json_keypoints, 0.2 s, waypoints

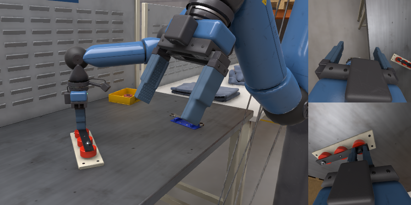R 650 -94 60, 0 0 -100, 10 -99 0, 21. L 444 407 283, 45 24 -86, 53 -85 4, 94. Base. Camera 503 766 391, -11 -95 -28, -99 11 2
{"right": {"points": [650.7, -93.6, 179.9, 648.1, -73.3, 59.9, 652.4, -114.2, 59.9]}, "left": {"points": [390.6, 378.7, 387.0, 474.3, 359.1, 285.7, 413.8, 455.7, 281.2]}, "base": [0.0, 0.0, 0.000]}

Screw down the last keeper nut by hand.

{"right": {"points": [649.9, -93.2, 179.5, 637.9, -76.6, 59.5, 661.1, -110.5, 59.5]}, "left": {"points": [390.5, 379.0, 387.0, 474.2, 359.3, 285.7, 413.7, 455.9, 281.2]}}
